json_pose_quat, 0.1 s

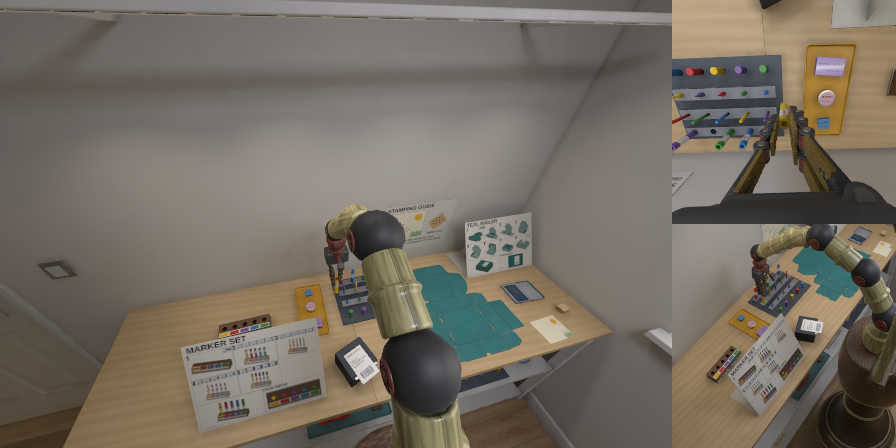R 717 -90 185, 1 -1 -100, 11 99 0, 15. Base. Camera 63 160 1016, 75 -28 -60, -35 -94 0
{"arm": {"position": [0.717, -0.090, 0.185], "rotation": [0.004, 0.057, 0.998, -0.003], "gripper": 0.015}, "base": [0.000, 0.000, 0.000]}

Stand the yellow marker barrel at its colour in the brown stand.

{"arm": {"position": [0.712, -0.035, 0.180], "rotation": [0.003, 0.057, 0.998, 0.001], "gripper": 0.000}}
